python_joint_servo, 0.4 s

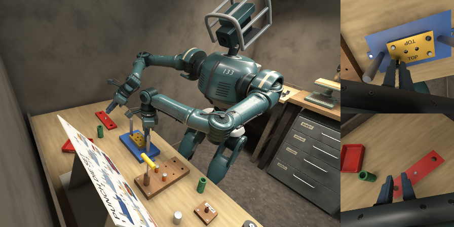R joints 75 65 -87 115 -139 76 84, 513 -340 99, 56 -27 -79, -44 -90 0, 18. L joints 77 1 -83 77 -105 94 46, 451 -66 78, 1 2 -100, -49 -87 -2, 8. Torso joints 427. Base. Camera 832 463 594, -60 -62 -50, -76 64 11
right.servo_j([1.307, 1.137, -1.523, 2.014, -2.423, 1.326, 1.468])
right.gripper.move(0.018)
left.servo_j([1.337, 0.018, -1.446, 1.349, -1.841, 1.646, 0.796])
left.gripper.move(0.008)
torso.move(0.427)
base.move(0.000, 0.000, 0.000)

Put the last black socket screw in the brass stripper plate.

left.servo_j([1.315, 0.018, -1.464, 1.340, -1.858, 1.620, 0.791])
left.gripper.move(0.000)
